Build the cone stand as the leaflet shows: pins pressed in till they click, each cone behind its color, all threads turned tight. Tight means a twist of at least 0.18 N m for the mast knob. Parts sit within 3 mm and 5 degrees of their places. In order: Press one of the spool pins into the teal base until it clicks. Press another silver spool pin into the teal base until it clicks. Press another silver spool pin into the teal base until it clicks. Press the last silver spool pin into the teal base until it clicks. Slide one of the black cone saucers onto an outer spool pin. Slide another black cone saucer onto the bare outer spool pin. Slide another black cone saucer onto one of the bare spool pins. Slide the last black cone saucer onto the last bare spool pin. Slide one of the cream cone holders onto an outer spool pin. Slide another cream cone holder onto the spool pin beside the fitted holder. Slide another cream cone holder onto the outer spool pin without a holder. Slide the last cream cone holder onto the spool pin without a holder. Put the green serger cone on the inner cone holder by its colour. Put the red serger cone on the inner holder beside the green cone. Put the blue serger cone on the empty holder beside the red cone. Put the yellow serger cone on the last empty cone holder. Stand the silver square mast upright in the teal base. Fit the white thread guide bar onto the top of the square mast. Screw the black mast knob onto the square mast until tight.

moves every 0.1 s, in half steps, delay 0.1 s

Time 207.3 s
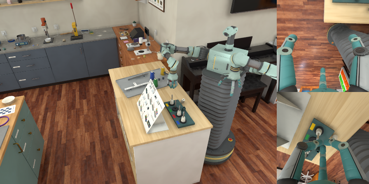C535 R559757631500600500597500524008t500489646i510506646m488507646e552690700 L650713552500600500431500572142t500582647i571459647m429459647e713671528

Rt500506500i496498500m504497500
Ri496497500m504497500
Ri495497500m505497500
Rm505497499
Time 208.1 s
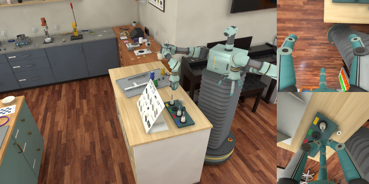C535 R561756624500600500597500525000t500494648i507505648m493505647e552689694 L650713552500600500431500572142t500582647i571459647m429459647e713672528

R512502507500490500500t500500498i498498497m502499498
R524508512500476500500t500489500i508504499m492504499
R533514517500464500500t500480500i516509500m485509500
R539518519500456500500t500481500i516509500m484509500
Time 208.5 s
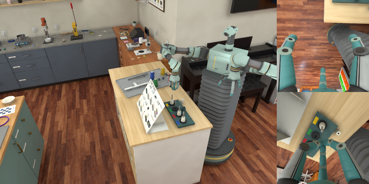C535 R562756624500600500596500529003t500491646i508505646m492505646e552690694 L650713552500600500431500572142t500582647i571459647m429459647e713672528

R542520522500454500500
R543520520500452500500i505503500m495503500
R543520523500452500500
R542520522500452500500
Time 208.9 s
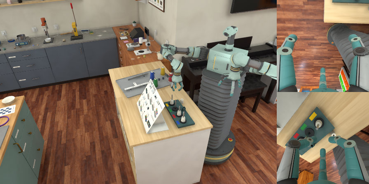C535 R569760628500600500584500554039t500472646i523514646m476514646e551691696 L650713552500600500431500572142t500582647i571459647m429459647e713672528

R543524523500452500500
R543528520500452500500
R545534521500452500500
R543540520500452500500
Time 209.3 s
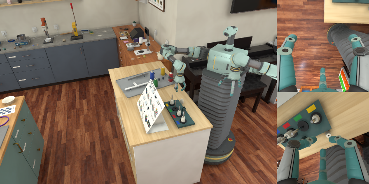C535 R575764631500600500567500575039t500472646i524514646m476514646e551693696 L650713552500600500431500572142t500582647i571459647m429459647e713672528

R542550522500452500500
R540562520500454500500
R536580519500460500500
R530592514500468500500e495548481
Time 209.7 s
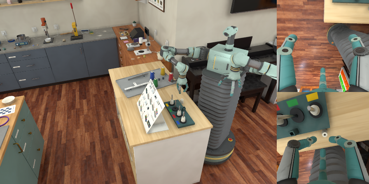C535 R581772634500600500548500588039t500472646i524514646m476514646e551696695 L650713552500600500431500572142t500582647i571459647m429459647e713672528

R521588512500478500500
R512574507
R505550504
R503526503
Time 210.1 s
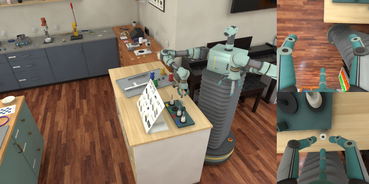C535 R585786635500600500534500594039t500472646i524514646m476514646e550703692 L650713552500600500431500572142t500582647i571459647m429459647e713671527

hold
hold
hold
hold
hold
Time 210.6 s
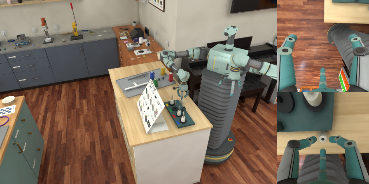C535 R585789636500600500534500594039t500472646i524514646m476514646e550706692 L650713552500600500431500572142t500582647i571459647m429459647e713671527

hold
R500498503
hold
hold
R502498501
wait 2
R503510500
R503522500
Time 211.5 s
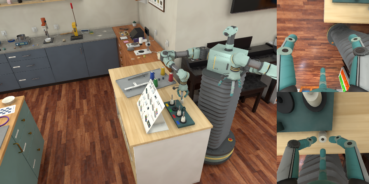C535 R585789636500600500534500594039t500472646i524514646m476514646e550706692 L650713552500600500431500572142t500582647i571459647m429459647e713671527

R503536500
R502542501t500504500i497498500m503498500
R502540501t500505500i496498500m504498500
R503534503i496498500m504498500
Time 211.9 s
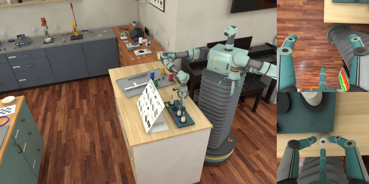C535 R585794635500600500534500594038t500473646i523514647m477514646e551709691 L650713552500600500431500572142t500582647i571459647m429459647e713671527

R502522501t500505500i496498500m504498500
Rt500504500i496497500m504498500
Rt500505500i496497500m504498500
Rt500501499i498499499m502499499
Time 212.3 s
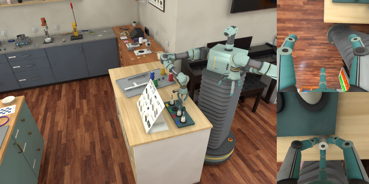C535 R585799635500600500534500594027t500479647i519511647m481511647e551712690 L650713552500600500431500572142t500582647i571459647m429459647e713671527

Rt500504498i494497497m506496497
Rt500507497i490494495m510494495
Rt500508497i489494495m510494495
hold
R502488501
R502468501
R498438499
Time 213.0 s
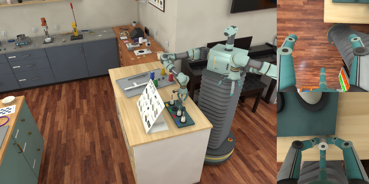C535 R585798635500600500534500594024t500480646i518510646m482510646e551711690 L650713552500600500431500572142t500582647i571459647m429459647e713671527

R494410492
R487390479e500428497
R476382462e500422490
R462388445501500498500e503424477
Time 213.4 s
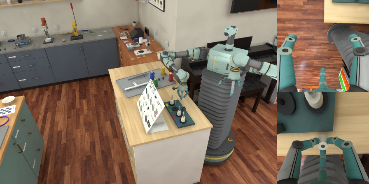C535 R583787634500600500534500594024t500480646i518510646m482510646e550705692 L650713552500600500431500572142t500582647i571459647m429459647e713671527

R450398428
R442412416
R437422407
R436432408
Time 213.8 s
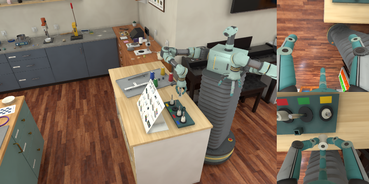C535 R576771624500600500534500594024t500480646i518510646m482510646e551693687 L650713552500600500431500572142t500582647i571459647m429459647e713672528

R439440414
R450454428
R464472447
R478494467
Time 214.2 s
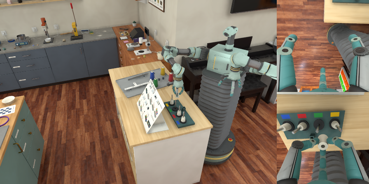C535 R565761608501600501534499594024t500480646i518510646m482510646e553687676 L650713552500600500431500572142t500582647i571459647m429459647e713672528

R487518484
R497526495
hold
hold
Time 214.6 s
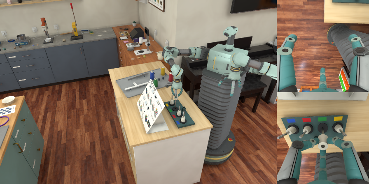C535 R563762605501600501534499594024t500480646i518510646m482510646e553689674 L650713552500600500431500572142t500582647i571459647m429459647e713672528

hold
hold
hold
R500506503
R499514502
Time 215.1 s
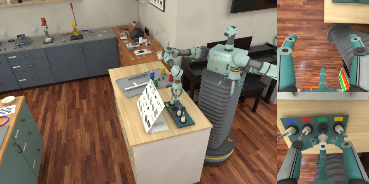C535 R563764605500600500534500594024t500480646i518510646m482510646e553689674 L650713552500600500431500572142t500582647i571459647m429459647e713672528

R499522502
R502528501
R502544501
R503562503
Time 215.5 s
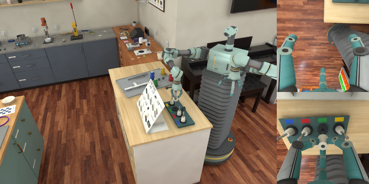C535 R563767605500600500534499594024t500480646i518510646m482510646e553691673 L650713552500600500431500572142t500582647i571459647m429459647e713672528

R502578501
R502584501
R502584501
R503576503
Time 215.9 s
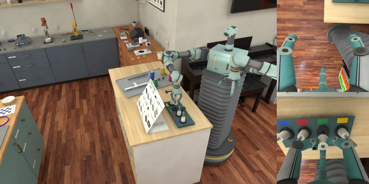C535 R563778605501600501534499594024t500480646i518510646m482510646e553698672 L650713552500600500431500572142t500582647i571459647m429459647e713672528

R503562503
R502544501t500506498i492495497m507496497
R502524501t500502499i497498499m503499499
R502510501t500499500i501500500m499500500
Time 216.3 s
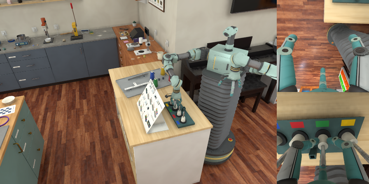C535 R563789605500600501534499594024t500480646i518510646m482510646e553705670 L650713552500600500431500572142t500582647i571459647m429459647e713672528

Rt500498500i502501500m498501500
Rt500497500i503502500m497501500
Rt500496500i503502500m497502500
Rt500492500i506504500m494503500
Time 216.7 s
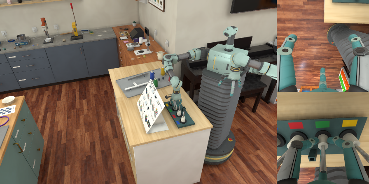C535 R563791605500600500534500594029t500478646i520511647m480512646e553706670 L650713552500600500431500572142t500582647i571459647m429459647e713672528

Rm495503500
Ri504502500
hold
hold
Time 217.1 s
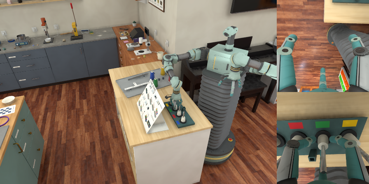C535 R563791605500600500534500594043t500470646i526515647m474515646e553706670 L650713552500600500431500572142t500582647i571459647m429459647e713672528

hold
R502474501
R500450503
R502416504
R500396510t500496500i504502500m496502500
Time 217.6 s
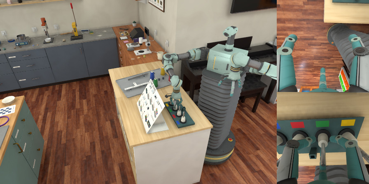C535 R563787605500600500534500594044t500470646i526515647m474515646e553705671 L650713552500600500431500572142t500582647i571459647m429459647e713672528

R495396525t500493500i506503500m494504500
R489410545i505503500
R477436575m497502500
R469458601
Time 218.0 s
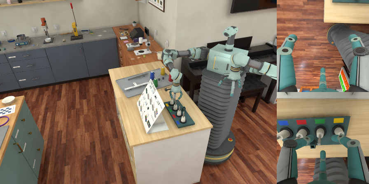C535 R562771609500600500534500594056t500463646i531518647m469518646e552695676 L650713552500600500431500572142t500582647i571459647m429459647e713672528

R461474623
R457482633e501488631
R456486638e509492634
R457488641500500500500
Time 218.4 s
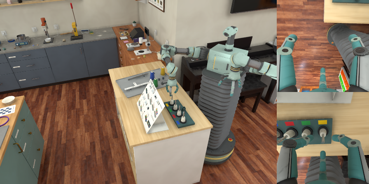C535 R555767628500600500534500594058t500463646i532518647m468519646e551692694 L650713552500600500431500572142t500582647i571459647m429459647e713672528

R457488641
R457488641
R458488639
R458490639
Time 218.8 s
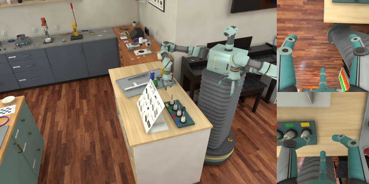C535 R548766650500600499534500594058t500463646i532518647m468519646e555692717 L650713552500600500431500572142t500582647i571459647m429459647e713672528

R458490639
R457488641
R457488641
R457488641
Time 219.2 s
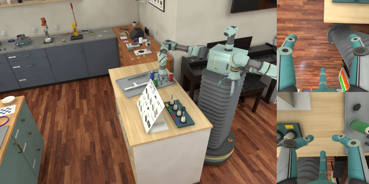C535 R540764673500600499534501594058t500463646i532518647m468519646e563697737 L650713552500600500431500572142t500582647i571459647m429459647e713672527

R458488639
R459488637
R462490632
R465496619
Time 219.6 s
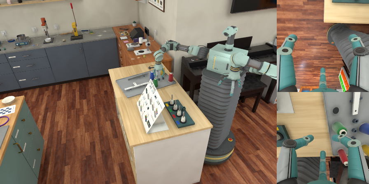C535 R533763695500600499534501594058t500463646i532518647m468519646e573704751 L650713552500600500431500572142t500582647i571459647m429459647e713672528

R474514595
R481534570e523522519
R490548541e514518511
R496550520
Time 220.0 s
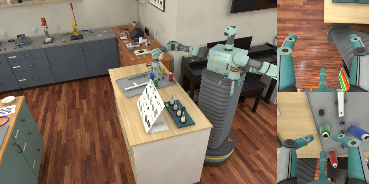C535 R528766710500600500534500594058t500463646i532518647m468519646e580708758 L650713552500600500431500572142t500582647i571459647m429459647e713672527

R499538507
hold
hold
R504498501499500502500
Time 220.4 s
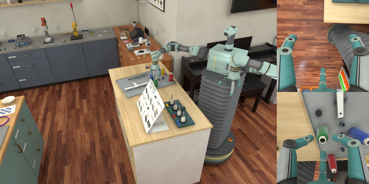C535 R528772712500600500534500594058t500463646i532518647m468519646e580710759 L650713552500600500431500572142t500582647i571459647m429459647e713672528

hold
hold
R504510498
R505524497
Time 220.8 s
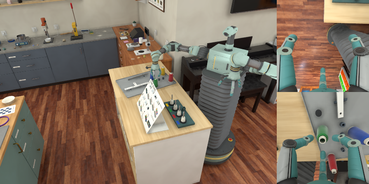C535 R528772712500600499534501594058t500463646i532518647m468519646e581710759 L650713552500600500431500572142t500582647i571459647m429459647e713672528

R507540498
R507546498t500504500i496498500m503498500
R506544499t500505500i495497500m504498500e489488494
R504538501t500505500i495497500m504498500
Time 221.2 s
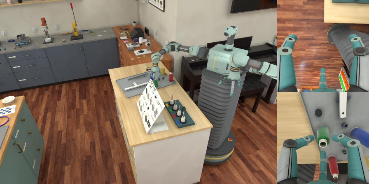C535 R528779711500600500534500594054t500465646i530517647m470518646e580710759 L650713552500600500431500572142t500582647i571459647m429459647e713672528

R503524500t500505500i495497500m504498500
R503512500t500505500i495497500m504498500
Rt500505500i495497500m504497500
Rt500505500i495497500m504497500
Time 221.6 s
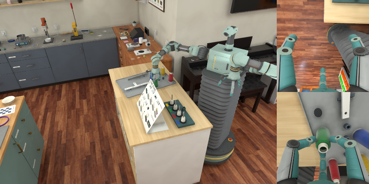C535 R528783711500600500534500594041t500472646i524514647m474515646e580709758 L650713552500600500431500572142t500582647i571459647m429459647e713672528

Rt500505500i500500499m499500500
Rt500502499i495497498m504498499
R504494501t500506497i489494495m509495496
R504476501t500508496i486492494m513492494
